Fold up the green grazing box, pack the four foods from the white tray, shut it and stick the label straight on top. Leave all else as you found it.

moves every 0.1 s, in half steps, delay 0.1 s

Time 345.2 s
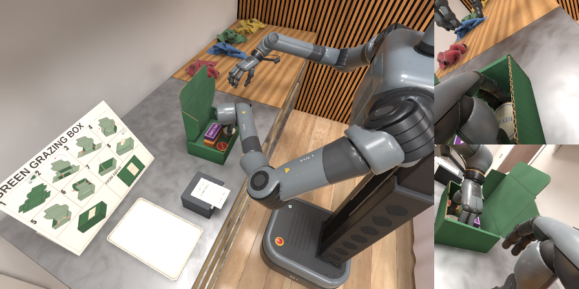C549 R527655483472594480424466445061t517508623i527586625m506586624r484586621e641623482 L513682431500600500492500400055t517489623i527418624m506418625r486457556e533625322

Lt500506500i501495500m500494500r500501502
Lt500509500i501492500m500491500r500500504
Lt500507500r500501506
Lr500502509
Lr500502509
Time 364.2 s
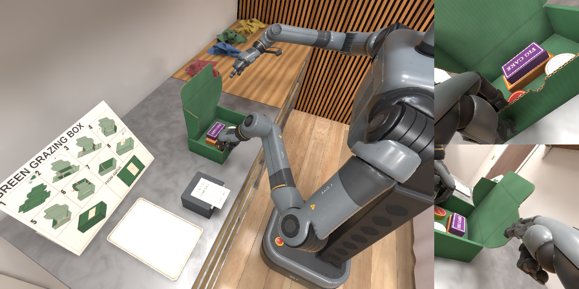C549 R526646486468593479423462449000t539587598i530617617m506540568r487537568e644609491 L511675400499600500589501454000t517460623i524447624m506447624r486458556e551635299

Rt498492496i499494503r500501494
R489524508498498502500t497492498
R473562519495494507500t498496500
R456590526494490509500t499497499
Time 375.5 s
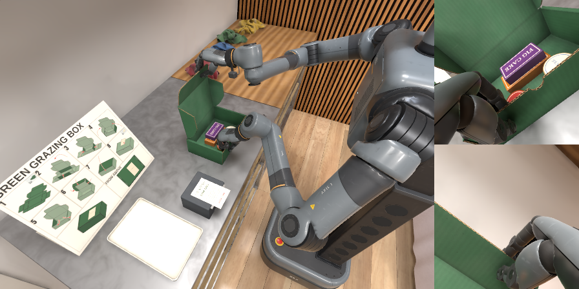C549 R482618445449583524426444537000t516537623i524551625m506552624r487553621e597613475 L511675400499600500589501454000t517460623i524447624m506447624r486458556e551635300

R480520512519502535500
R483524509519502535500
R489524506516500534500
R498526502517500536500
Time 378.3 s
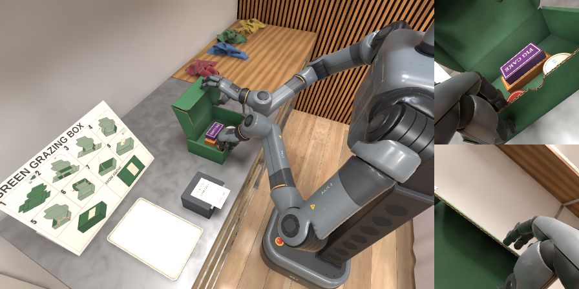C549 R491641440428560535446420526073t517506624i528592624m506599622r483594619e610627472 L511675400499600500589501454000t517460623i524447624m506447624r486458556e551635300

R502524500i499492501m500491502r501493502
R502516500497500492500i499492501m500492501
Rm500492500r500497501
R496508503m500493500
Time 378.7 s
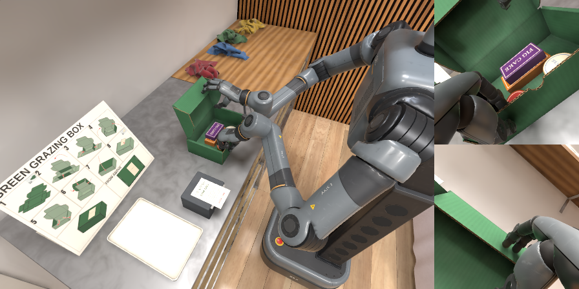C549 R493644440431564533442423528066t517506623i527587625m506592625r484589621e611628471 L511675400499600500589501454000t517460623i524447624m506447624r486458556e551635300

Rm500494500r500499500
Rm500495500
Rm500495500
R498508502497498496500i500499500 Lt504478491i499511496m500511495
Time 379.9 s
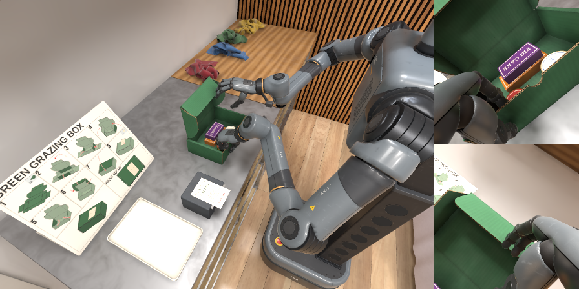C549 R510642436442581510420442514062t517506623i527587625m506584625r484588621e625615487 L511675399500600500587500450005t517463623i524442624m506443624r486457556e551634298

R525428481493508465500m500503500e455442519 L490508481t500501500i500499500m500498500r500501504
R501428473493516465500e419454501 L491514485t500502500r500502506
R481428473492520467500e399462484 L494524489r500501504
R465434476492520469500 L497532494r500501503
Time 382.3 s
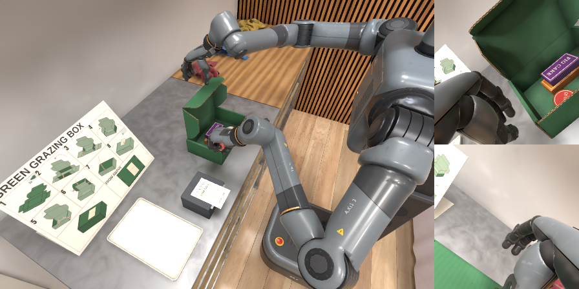C549 R480616433500600500410500544064t517506623i527587625m506587625r484587621e579589468 L503653380488599508584514447011t517467624i525439624m506439624r487460567e555621277

R500500500
hold
L500502498
hold
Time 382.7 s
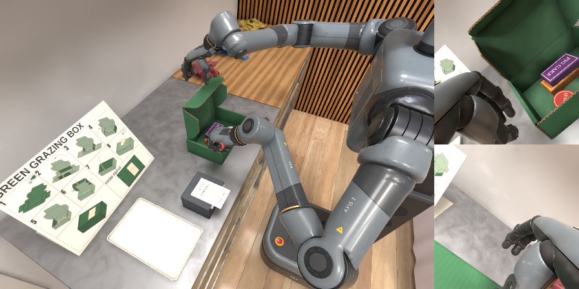C549 R480616434500600500410501544064t517506623i527587625m506587625r484587621e579589468 L503653381489599508584514447011t517467624i525439624m506439624r487460566e554621277

L500502500
hold
hold
hold
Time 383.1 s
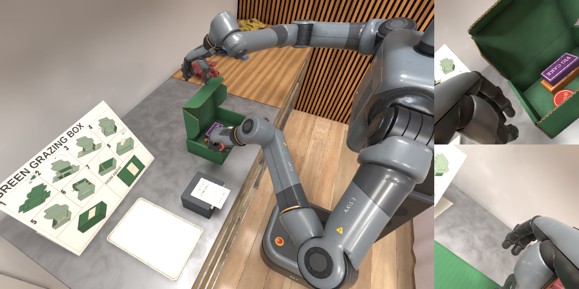C549 R480616434500600500410500544064t517506623i527587625m506587625r484587621e579589468 L503654380489599508584514447011t517467624i525439624m506439624r487460566e555621277

Le487480494
Le467452486
L500498502e457434486
Le457430488
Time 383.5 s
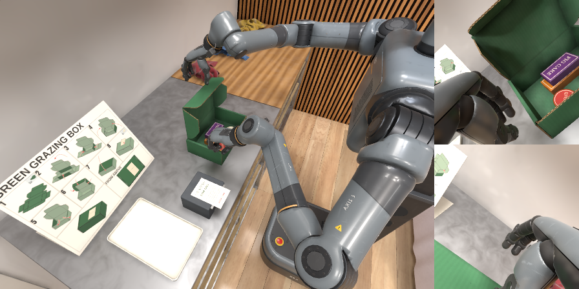C549 R480616434500600500410501544064t517506623i527587625m506587625r484587621e579589468 L503654380488599508584514447011t517467624i525439624m506439624r487460566e549613275

L500498500500500502500e462430493
Le465432496
L498498500e469438500
L498500498e480458502
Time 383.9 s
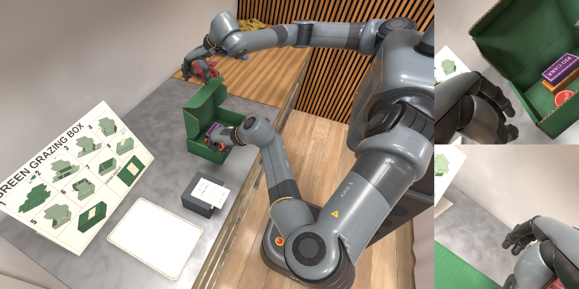C549 R480616434500600500410500544064t517506623i527587625m506587625r484587621e579589468 L503654380487599508584515447011t517467624i525439624m506439624r487460566e543602274

hold
hold
hold
hold
R513530494 L496498468506496509500t500503500i500498501m500498501
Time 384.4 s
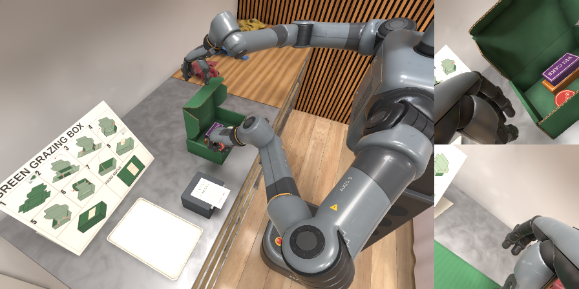C549 R480616434500600500410500544064t517506623i527587625m506587625r484587621e579589468 L503654380488599508584514447011t517467624i525439624m506439624r487460566e540597274

R528560485 L490496437512494520500t500508500i501493501m500493501
R544566474 L491496420515494524500i501493500m500493500
R555554467e528532517 L493496420515494526500
R557554469500502500500e528528517 L492498422513494526500
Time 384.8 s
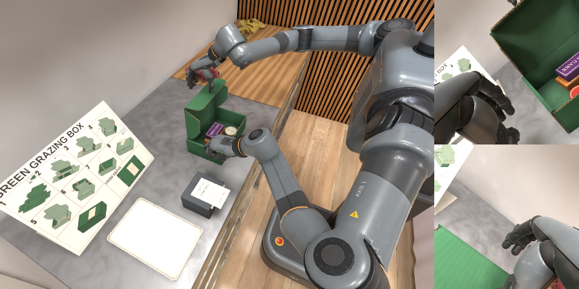C549 R485626431500600500410500544064t516506623i527587625m506587625r484587621e582595470 L500653370476596514583527452022t517473624i525434625m506434625r487460566e549590265

R554556474 L492500426513494524500
R550562474500500502500 L498502425513494524500e528430485
R549564477503500504500 L512504424513496526500
R545568479506500511500 L536508428513498524500
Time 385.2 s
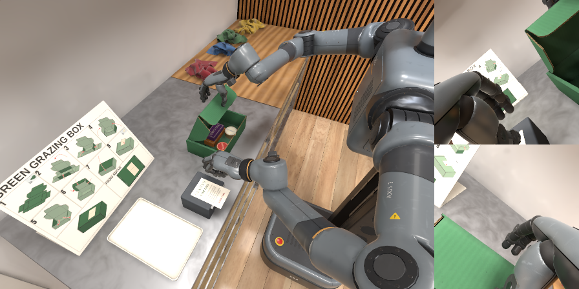C549 R497637425499600500411499545064t517506623i527587625m506587625r484587621e588602473 L499652354458588521579547459026t517475624i525432624m506432624r487460566e557576259

R539566481510500519500t501501501 L557512435512498522500
R534566484515500526500 L570512440512500520500
R526556487515500528500 L573514444510500521500
R515536493510500519500t500505500i500499500r500496500e516516499 L573516444510500519500
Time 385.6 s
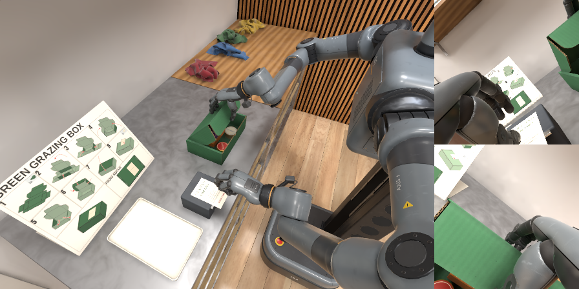C549 R505650421486599507412484544067t517504624i527588625m506588624r484587621e595610475 L509654340444578528570563465026t517475624i525432624m506432624r487460566e560567259

Rt500509500i500497500m500498500 L567516447509500517500
L543510468506500511500
Rr500499500
Ri500497500m500497500
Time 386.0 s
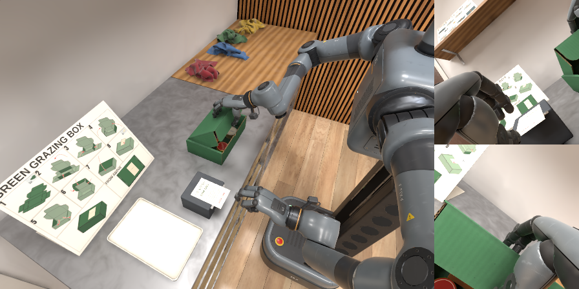C549 R507654420477597511414475543064t517507624i527587625m506588624r484585621e597612475 L522656330435569532562573470026t517475624i525432624m506432624r487460566e564570257

Rm500498500
hold
R498504500t500503500i500499500
Rt500502500m500499500
Rt500501500 L498500500
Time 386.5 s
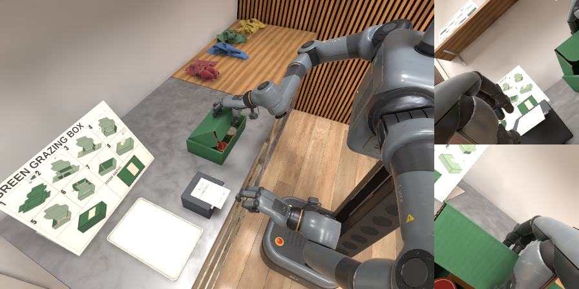C549 R507654420477597511414475544062t517508624i527587625m506587624r484585621e597612475 L522656330435569532562573470026t517475624i525432624m506432624r487460566e564570257

Rt500500499i500500501
Rm500500501 L498500500
hold
Rt500501500i500500499
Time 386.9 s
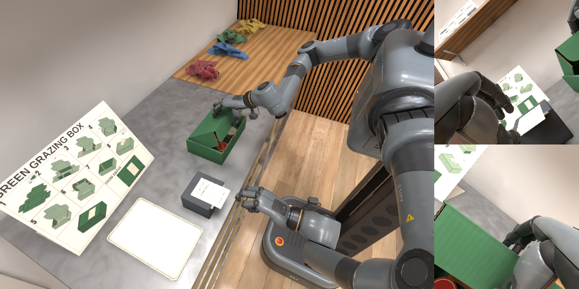C549 R507654420477597511414475544065t517506623i527588625m506587625r484585621e597613474 L522656330435569532562573470026t517475624i525432624m506432624r487460566e564570257

Rt500501501r500501500
R502512500503500504500m500499500
R509526496506500511500
R515536493
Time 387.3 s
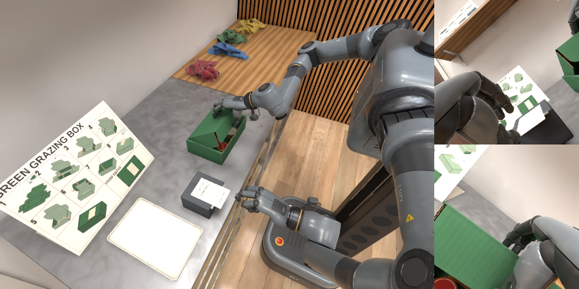C549 R508656419475596512414472543066t516505624i527588624m506588625r484586621e597613474 L522656330435569532562573470026t517475624i525432624m506432624r487460566e564570257

R517536491499500496500t501503500i500499501
R515530493491500483500t501506500i500497501m500497500r500499500
R513522494487500474500t501508500i500496500
R513514494484500468500e492492501
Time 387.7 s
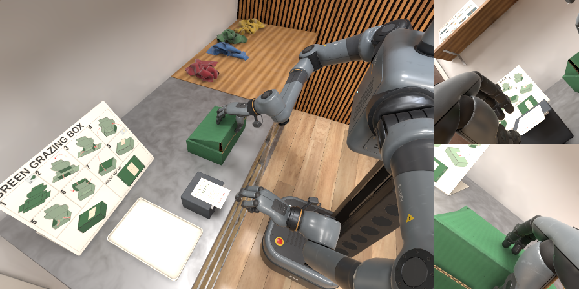C549 R511662418480597510413477544063t517509624i527588625m506589625r484586621e599616473 L522656330435569532562573470026t517475624i525432624m506432624r487460566e564570257

R511510494484500466500t500496500i500500499m500498500r500502500
R509512496485500472500i500502500
R511518494488500480500
R509516494494500489500m500498500
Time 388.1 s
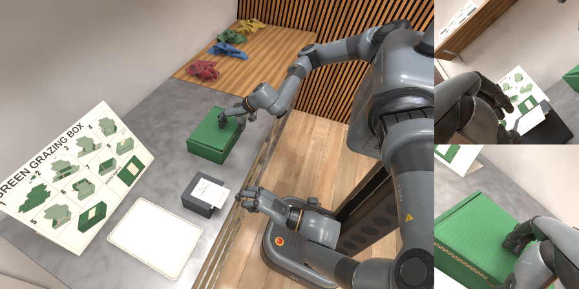C549 R514665416501600499411501545063t517507624i527587624m506589625r484587621e597615473 L522656330435569532562573470026t517475624i525432624m506432624r487460566e564570257

R506508497m500498499
R502502500500500498500
Rm500498500
hold
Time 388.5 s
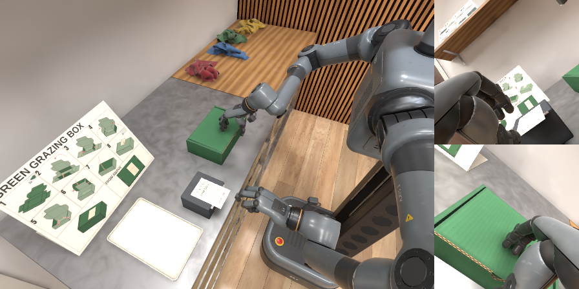C549 R516666415504600498411505545064t517506624i527587625m506587624r484587621e597616473 L522656330435569532562573470026t517475624i525432624m506432624r487460566e564570257

Rm500500501
Rm500501500
R501480504500496500500t500505500i499495500m500495500r500495500 L485516507503500506500
R502444510501492504500 L459548520507500517500
R502432520499484508500i500495500r500495500e517466536 L444558529510500519500
R502456530500474510500t500504500i500495500m500495500r500495500 L446542528506500511500
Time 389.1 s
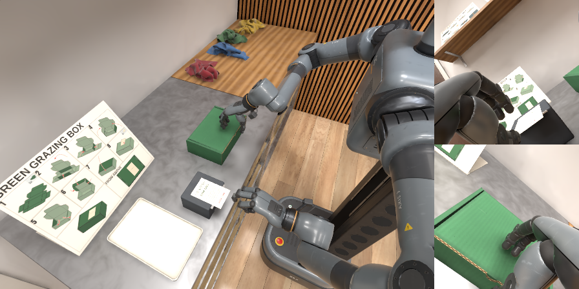C549 R516659417502600498409503541056t517510624i527583625m506582624r484583621e599612477 L516662333430562534556578473026t517475624i525432624m506432624r487460566e569587255

R503480538501468514500t500504500i500495500m500495500r500495500 L454522527503500506500
R505496540499466514500i500495500m500495500r500495500 L460510524
R505498540499464514500t500504500i500495500m500495500r500495500 L469504518
R505498538501464516500t500504500i500495500m500495500r500495500
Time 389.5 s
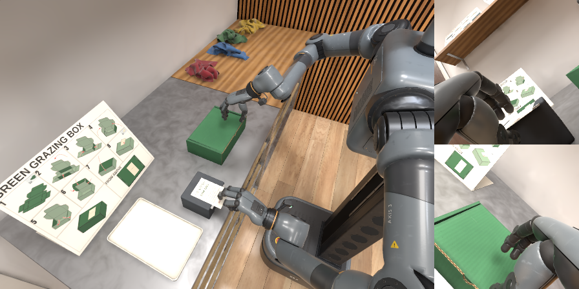C549 R516655423494600497403495522047t517514624i526578625m506577624r485578621e607608484 L507667338427558536552581474026t517475624i525432624m506432624r487460566e569595256

R505500538501466516500t500504500i500495500m500495500r500495500
R505500538499468514500t500504500i500495500m500495500r500495500
R505500540499466514500t499504500i500495500m500495500r500494500
R504500542501466516500t499505500i500495500m500495500r500495500
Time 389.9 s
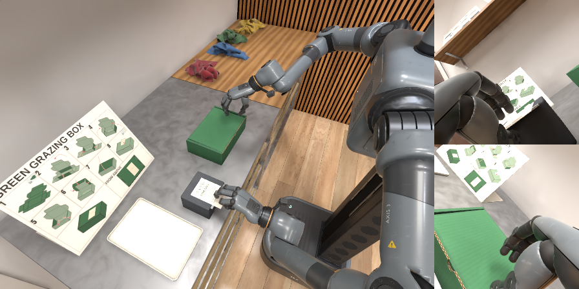C549 R517655431484599494401484496037t517518624i526572625m506571624r485572621e620603491 L505667339427558536553581474026t517475624i525432624m506432624r487460566e568595257

R503500540501466514500t500505500i500495500m500495500r500494500
R505500538499466514500t500505500i500495500m500495500r500494500
R503500538499466514500t500505500i500495500m500495500r500494500
R505500538499466514500t500505500i500495500m500495500r501494500
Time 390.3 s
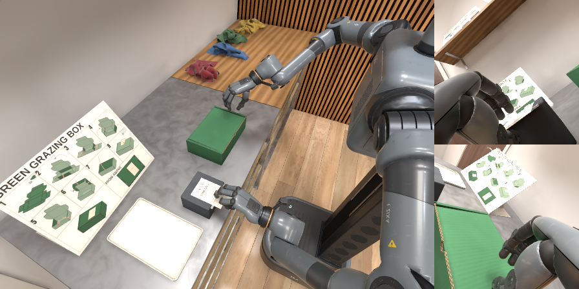C549 R517654441474596488409472468024t517524624i525565625m506564624r486564621e629593495 L505667339427559536553581474026t517475624i525432624m506432624r487460566e568595257

R502498532498474513500t500505500i500495500m500495500r501494500
R501498516499488506500t500506500i500495500m500495500r501494500
Rt500506500i499495500m500495500r501494500
Rt500506500i499495500m500495500r501494500 L500500500
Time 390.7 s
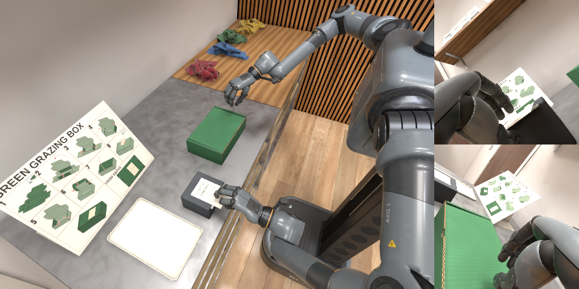C549 R517654446470594484417465456013t517529624i525560625m506559625r486558621e629586497 L505667339427559536553581474026t517475624i525432624m506432624r487460566e568595257

Rt500506500i499494500m500495500
R500500500t500506500i499494500m500495500
Rt500506500
R502500500t500506500
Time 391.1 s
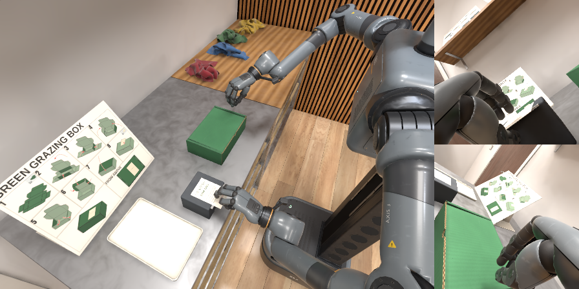C549 R517654446470594484417466456000t517536624i524553625m506553625r487552621e629586497 L505667339427559536553581474026t517475624i525432624m506432624r487460566e568596257

Rt501508497i500495498m500497499
R502498500t502514495i499492496m500496498
Ri499493497m500497498
Rt502513495i499492496m500497498
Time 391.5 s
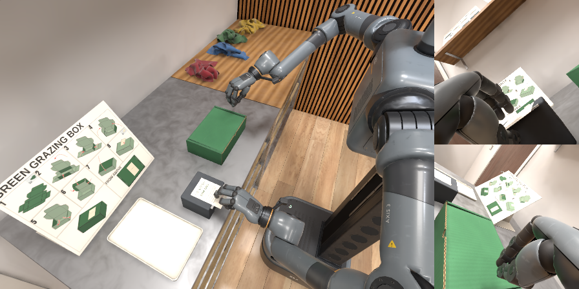C549 R518654446470594484417466456000t517541623i524551625m506550624r487552621e629586497 L505667339427559536553581474026t517475624i525432624m506432624r487460566e568596257

Rt501504499i500497499m500499500 Lt500496500i500502500m500502500
Rt500502499i500498499m500500501 Lt500494500i500504500m500504500
Rm500499500 Lt500494500m500504500
Rt500502499i500498499m500499499 Lt500494500i500504500m500504500
Lt500495500i500504500m500505500
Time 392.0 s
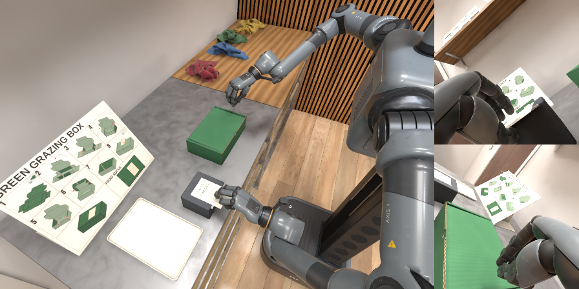C549 R518654446470594484417466456000t516541623i524552625m506551625r487552621e629586497 L505667339427559536553581474018t517470624i525435624m506435624r487460566e568596257

Lt500495500i500504500
Lt500495500i500504500m500505500
Lt500495500i500504500m500505500
Lt500495500i500505500m500505500
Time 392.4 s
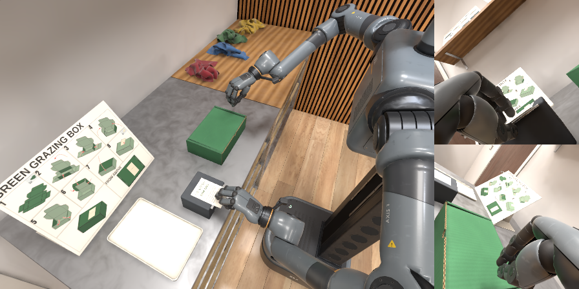C549 R518654446470594484417466456000t516541623i524552625m506550624r487552621e629586497 L505667339427559536553581474006t517463624i525440625m506441624r487460566e568596257

Lt500495500i500505500m500505500
Lt500499500i500505500m500500499
Rt501503499 Lt501493497i500503499m500503498
Ri500497499 Lt502481492i499508496m500509495r500500498
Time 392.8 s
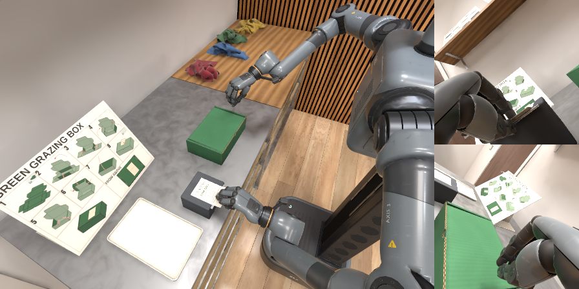C549 R518654446470594484417466456000t516541623i524552625m506550624r487552621e629586497 L505667339427558536552581474001t517461625i524444625m506444625r487460566e568595257

Lt504471485i499513493m500514493r500500497
Lt504471485i499516493m500515492
Lr500500497
Lt505474487m500516492r500500497
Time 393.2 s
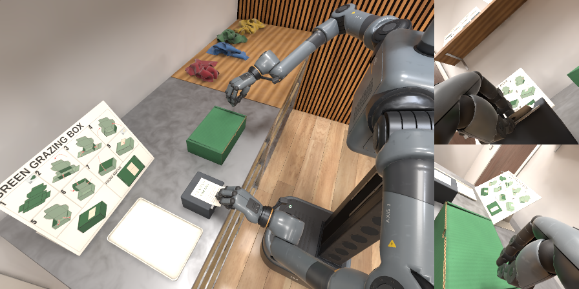C549 R518654446470594484417466456000t516541623i524552625m506550624r487552621e629586497 L505666339427558536552581474000t516456622i524444624m506444624r487460564e568595257

hold
Li499516493r500500497
hold
hold
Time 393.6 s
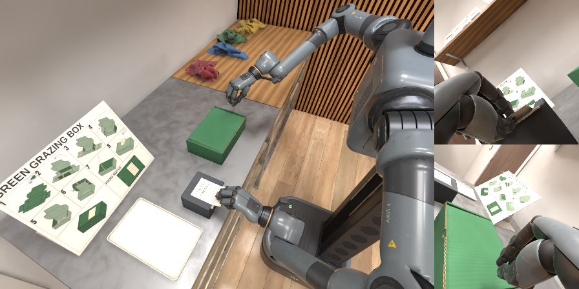C549 R518654446470594484417466456000t516541623i524552625m506550624r487552621e629586497 L505666339427558536552582474000t516456622i524444624m506444624r487460561e568596257

Lr500499498
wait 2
L502504498r500499499
L509496494
L521486490
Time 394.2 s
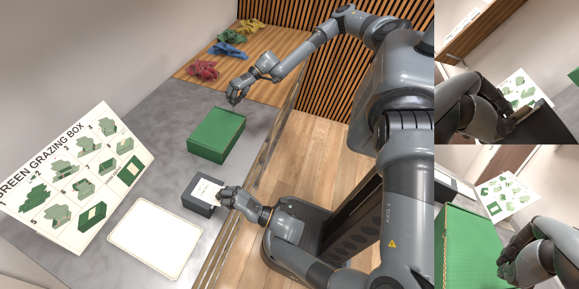C549 R518654446470594484417466456000t516541623i524552625m506550624r487552621e629586497 L505666339427558536552581474000t517456622i524444624m506444624r487458557e568595256

L534470484
L537456481
L536448483
L530444488
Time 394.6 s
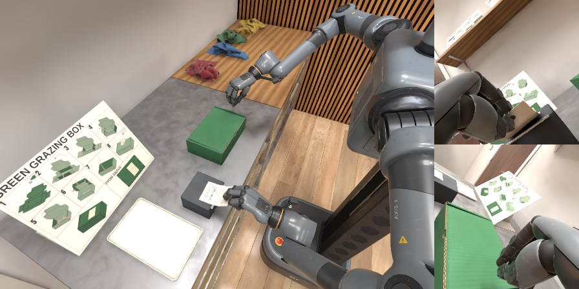C549 R518654445470594484417466456000t516541623i524552625m506550624r487552621e629586497 L512659335427559536553581474000t517456622i524444624m506446624r487458557e568587255

L510442512500500502500
L483446540
L456458561501500504500e487514505
L439472576503500504500e491554504
